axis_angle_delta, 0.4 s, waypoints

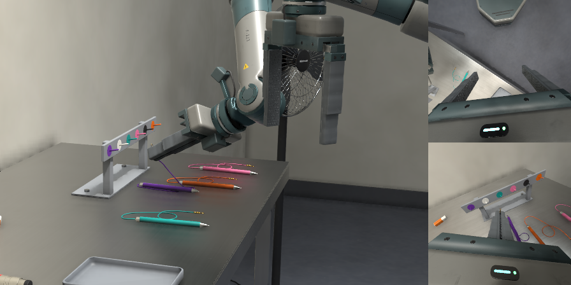R 630 -507 86, 44 -75 -49, -89 -30 -34, 2. L 594 -97 216, 0 0 -100, 0 100 0, 128. Camera 1235 735 434, -50 -84 -23, -86 51 2

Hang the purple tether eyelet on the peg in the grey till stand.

right position: 1.2 0.4 0.2; rotation: -0.47 0.43 0.77 21.7; gripper: 0.0
left position: 0.0 0.0 0.0; rotation: -0.51 -0.86 -0.03 0.1
